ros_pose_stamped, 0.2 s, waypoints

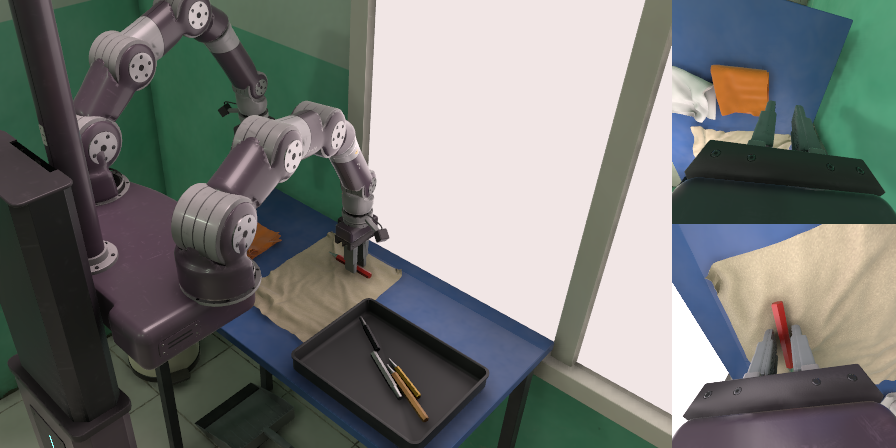R 532 -65 20, 0 -1 -100, -100 0 0, 23. L 515 245 163, 7 1 -100, 100 1 7, 25. Base. Camera -444 -913 1041, 60 56 -58, 69 -72 1
right_pose: {position: {x: 0.5320, y: -0.0653, z: 0.0205}, orientation: {x: 0.709, y: -0.706, z: 0.002, w: 0.002}}
right_gripper: {position: 0.0232}
left_pose: {position: {x: 0.5150, y: 0.2446, z: 0.1626}, orientation: {x: 0.702, y: 0.711, z: 0.030, w: 0.023}}
left_gripper: {position: 0.0250}
base: {forward: 0.0000, left: 0.0000, turn_left: 0.000}

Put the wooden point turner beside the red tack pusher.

right_pose: {position: {x: 0.5303, y: -0.0670, z: 0.0455}, orientation: {x: 0.709, y: -0.706, z: 0.002, w: 0.002}}
left_pose: {position: {x: 0.5149, y: 0.2448, z: 0.1626}, orientation: {x: 0.702, y: 0.711, z: 0.030, w: 0.023}}
base: {forward: 0.0000, left: 0.0001, turn_left: 0.000}
